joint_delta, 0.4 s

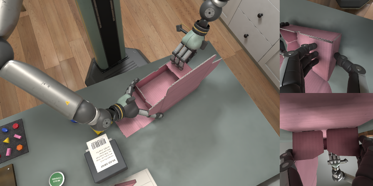R joints 61 50 -100 80 -23 43 -54, 511 -135 52, -3 89 -46, -100 -3 1, 126, tips 0 -90 136, 23 84 140, 0 85 139, -23 83 141. L joints 86 43 -117 112 -35 -8 63, 472 78 80, 12 -46 -88, 0 89 -46, 39, tips 0 29 145, 23 -32 147, 0 -28 147, -23 -27 147. Torso joints 800. Base. Camera 769 -356 835, -34 24 -91, 58 81 0

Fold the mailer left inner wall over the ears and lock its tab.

R498500500499502500499500t500503502i500499500m500499501r500499501 L528345488468330414655494t500495499i500502499m500503499r500506500 T501 B500500500
